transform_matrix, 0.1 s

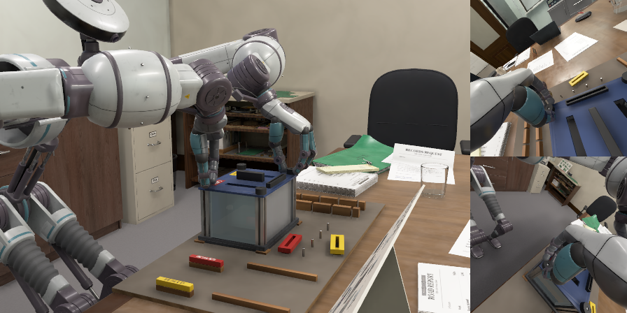R 588 -113 914, -1 -2 -100, -34 94 -2, 15, tips 20 39 153, 34 75 154, 9 74 154. L 727 75 914, -1 2 -100, -99 -14 0, 16, tips 22 -39 154, 33 -75 154, 9 -75 155. Base. Camera 1177 -1154 1223, -43 88 -21, 90 44 -1
right matrix: -0.939 -0.344 -0.006 0.588 -0.344 0.939 -0.023 -0.113 0.013 -0.020 -1.000 0.914; gripper: 0.015; thumb: 0.020 0.039 0.153; index: 0.034 0.075 0.154; middle: 0.009 0.074 0.154
left matrix: 0.144 -0.990 -0.007 0.727 -0.989 -0.144 0.016 0.075 -0.017 0.005 -1.000 0.914; gripper: 0.016; thumb: 0.022 -0.039 0.154; index: 0.033 -0.075 0.154; middle: 0.009 -0.075 0.155
base: 0.000 0.000 0.000

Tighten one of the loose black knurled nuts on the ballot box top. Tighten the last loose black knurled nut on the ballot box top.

right matrix: -0.999 0.050 -0.004 0.587 0.050 0.999 -0.012 -0.113 0.003 -0.013 -1.000 0.915; gripper: 0.000; thumb: 0.022 0.048 0.151; index: 0.033 0.071 0.153; middle: 0.008 0.071 0.153
left matrix: -0.254 -0.967 0.004 0.728 -0.967 0.254 -0.002 0.076 0.000 -0.005 -1.000 0.915; gripper: 0.001; thumb: 0.022 -0.051 0.151; index: 0.033 -0.070 0.153; middle: 0.009 -0.069 0.153
